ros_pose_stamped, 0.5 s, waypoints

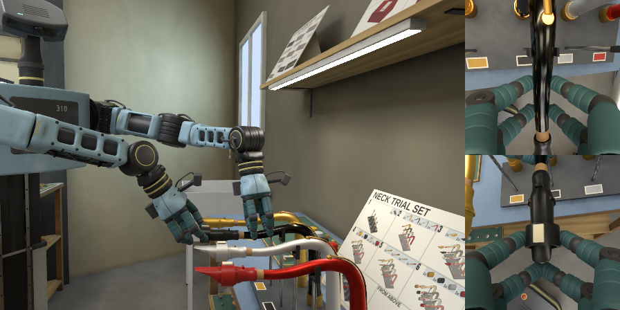R 568 49 185, 39 44 -81, 54 -82 -18, 29, tips 18 -22 130, 19 23 130, -19 4 124, -19 -5 125. L 690 133 192, 25 -13 -96, 52 -82 24, 12, tips 19 13 130, 19 -15 131, -19 -14 131, -19 12 131. Base. Camera 1005 -603 427, -47 88 -7, 88 47 1
right_pose: {position: {x: 0.5684, y: 0.0495, z: 0.1849}, orientation: {x: -0.919, y: -0.249, z: -0.256, w: 0.168}}
right_gripper: {position: 0.0286}
right_thumb: {thumb_x: 0.0182, thumb_y: -0.0220, thumb_z: 0.1302}
right_index: {index_x: 0.0186, index_y: 0.0228, index_z: 0.1302}
right_middle: {middle_x: -0.0186, middle_y: 0.0038, middle_z: 0.1242}
right_ring: {ring_x: -0.0186, ring_y: -0.0051, ring_z: 0.1245}
left_pose: {position: {x: 0.6902, y: 0.1330, z: 0.1918}, orientation: {x: 0.948, y: 0.287, z: 0.100, w: 0.099}}
left_gripper: {position: 0.0116}
left_thumb: {thumb_x: 0.0185, thumb_y: 0.0131, thumb_z: 0.1303}
left_index: {index_x: 0.0186, index_y: -0.0147, index_z: 0.1308}
left_middle: {middle_x: -0.0186, middle_y: -0.0138, middle_z: 0.1309}
left_ring: {ring_x: -0.0186, ring_y: 0.0121, ring_z: 0.1309}
base: {forward: 0.0000, left: 0.0000, turn_left: 0.000}

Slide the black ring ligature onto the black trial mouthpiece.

right_pose: {position: {x: 0.5932, y: 0.0671, z: 0.1827}, orientation: {x: -0.919, y: -0.248, z: -0.258, w: 0.167}}
right_gripper: {position: 0.0140}
right_thumb: {thumb_x: 0.0184, thumb_y: 0.0191, thumb_z: 0.1061}
right_index: {index_x: 0.0176, index_y: -0.0311, index_z: 0.0758}
right_middle: {middle_x: -0.0186, middle_y: -0.0315, middle_z: 0.0902}
right_ring: {ring_x: -0.0186, ring_y: 0.0308, ring_z: 0.0896}
left_pose: {position: {x: 0.6874, y: 0.1316, z: 0.1914}, orientation: {x: 0.948, y: 0.287, z: 0.099, w: 0.098}}
left_gripper: {position: 0.0000}
left_thumb: {thumb_x: 0.0189, thumb_y: -0.0191, thumb_z: 0.1091}
left_index: {index_x: 0.0186, index_y: 0.0308, index_z: 0.0932}
left_middle: {middle_x: -0.0186, middle_y: 0.0305, middle_z: 0.0932}
left_ring: {ring_x: -0.0186, ring_y: -0.0309, ring_z: 0.0949}
base: {forward: -0.0001, left: -0.0001, turn_left: 0.000}
